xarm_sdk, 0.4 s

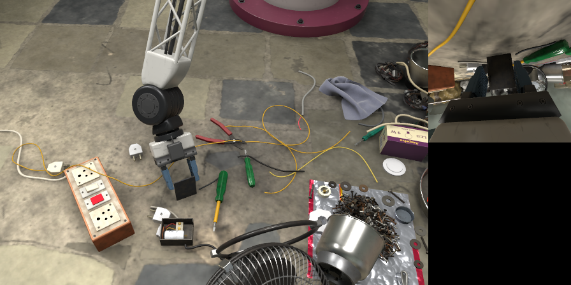R 455 -919 45, 65 -19 -73, 28 96 0, 52. Camera 880 -1168 746, -50 41 -76, 64 77 -1
arm.set_servo_cartesian([455.1, -919.1, 45.0, 179.9, 42.7, 163.4])
arm.set_gripper_position(470)

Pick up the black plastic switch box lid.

arm.set_servo_cartesian([432.4, -911.7, 33.8, 180.0, 32.6, 163.3])
arm.set_gripper_position(442)
